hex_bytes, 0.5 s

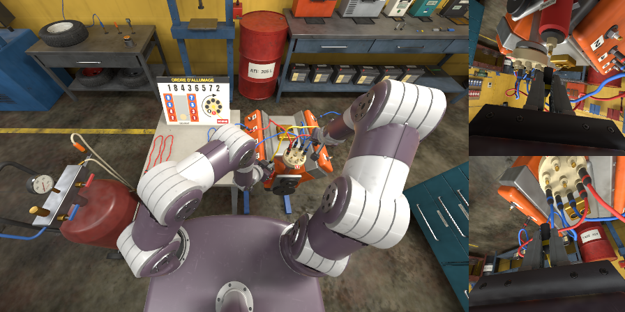R 362 611 470, 20 85 49, -92 0 38, 15. L 164 719 414, 59 53 61, -72 0 69, 15. Base. Head 0 57. Camera 1748, 0 84 54, 100 0 0

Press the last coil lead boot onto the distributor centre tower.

7F17C582B81E7EA814FE181B80189E800800800FFF800800800800800
